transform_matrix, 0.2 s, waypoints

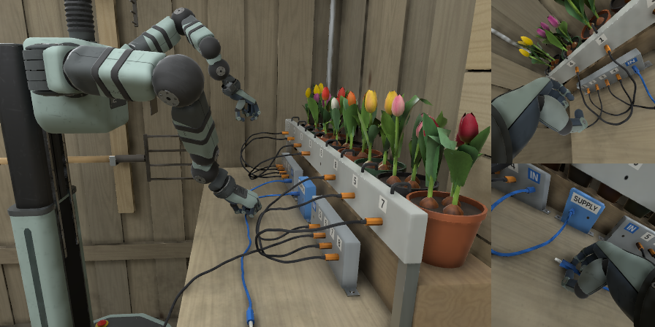R 482 -74 811, 8 41 -91, 99 -16 1, 1, tips 14 28 89, 16 47 91, 5 37 53, -8 35 48. L 499 210 1035, 0 0 -100, -91 -42 0, 12, tips 14 -22 91, 14 -57 91, 5 -36 63, -8 -34 55. Base. Camera 429 -961 1198, 5 96 -26, 100 -6 -1
right matrix: 0.140 0.987 0.077 0.482 0.899 -0.159 0.408 -0.074 0.415 0.012 -0.910 0.811; gripper: 0.001; thumb: 0.014 0.028 0.089; index: 0.016 0.047 0.091; middle: 0.005 0.037 0.053; ring: -0.008 0.035 0.048
left matrix: 0.419 -0.908 0.001 0.499 -0.908 -0.419 -0.003 0.210 0.003 0.001 -1.000 1.035; gripper: 0.012; thumb: 0.014 -0.022 0.091; index: 0.014 -0.057 0.091; middle: 0.005 -0.036 0.063; ring: -0.008 -0.034 0.055
base: 0.000 0.000 0.000

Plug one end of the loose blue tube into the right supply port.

right matrix: 0.112 0.992 0.062 0.458 0.903 -0.127 0.411 -0.056 0.415 0.010 -0.910 0.835; gripper: 0.000; thumb: 0.017 0.042 0.082; index: 0.018 0.033 0.083; middle: 0.005 0.038 0.052; ring: -0.008 0.036 0.046
left matrix: 0.419 -0.908 0.001 0.499 -0.908 -0.419 -0.004 0.210 0.004 0.000 -1.000 1.035; ring: -0.008 -0.034 0.056
